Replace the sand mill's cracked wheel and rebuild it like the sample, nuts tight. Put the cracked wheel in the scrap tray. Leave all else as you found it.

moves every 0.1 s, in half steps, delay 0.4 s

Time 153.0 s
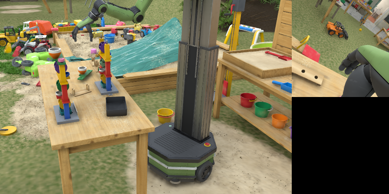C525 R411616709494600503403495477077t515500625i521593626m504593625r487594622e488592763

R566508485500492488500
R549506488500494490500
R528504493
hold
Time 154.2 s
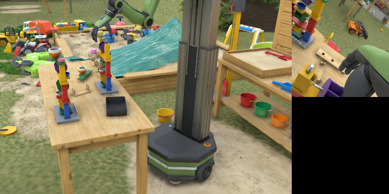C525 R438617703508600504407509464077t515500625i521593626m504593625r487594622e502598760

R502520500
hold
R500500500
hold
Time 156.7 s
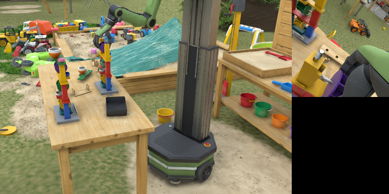C525 R438627703509600503407509464038t516517624i521571625m504569625r487578622e505599762

R500446500502500500500
R500448500502500500500
R500448500502500500500
R498458498502498500500
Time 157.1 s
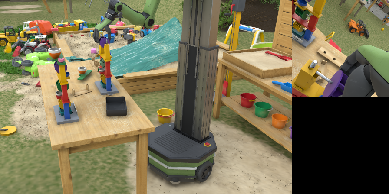C525 R438619703508600504407509465038t516517624i521571625m504569625r487578622e503598760

R495472497502496502500
R479506492501492506500
R461538490502488513500
R447556491501488515500
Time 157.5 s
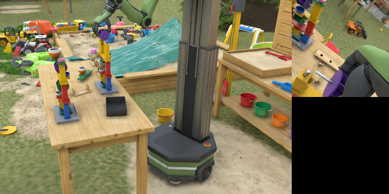C525 R438607703507600506407509465037t516517624i521571625m504569625r487578622e497596756

R438556495501492515500
R427558506502498513500
R421558519502504511500
R419558537503512507500
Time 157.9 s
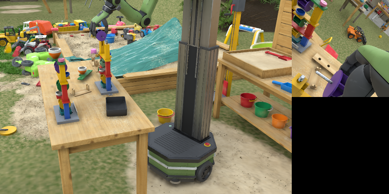C525 R431612701500600507409503458037t516517624i521571625m504569625r487578622e497596757

R420558553504520503500
R427556567502524498500
R431552576502528498500
R440550584500530498500
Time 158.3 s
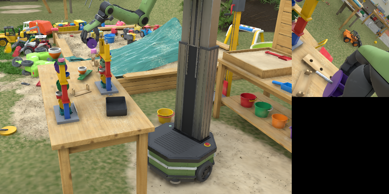C525 R415624704494599509408498460037t516517624i521571625m504569625r487578622e492594760

R448550587500530498500
R455548593500530500500
R460546594500530500500
R466546597500526502500
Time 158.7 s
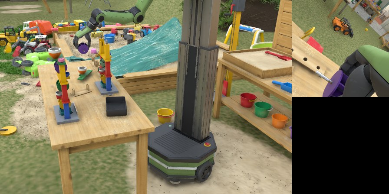C525 R401636719497599511402500478037t516517624i521571625m504569625r487578622e485590764

R472544598499524504500
R480544600499522506500
R484544601499520506500
R487544604498516508500
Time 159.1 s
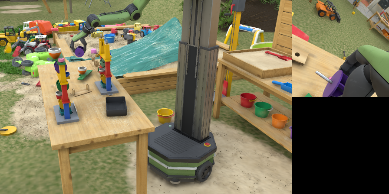C525 R392646738500599511400500499037t516517624i521571625m504569625r487578622e481587770

R491544604498514508500
R493542605496514509500
R497540604494514511500
R503536596494512511500
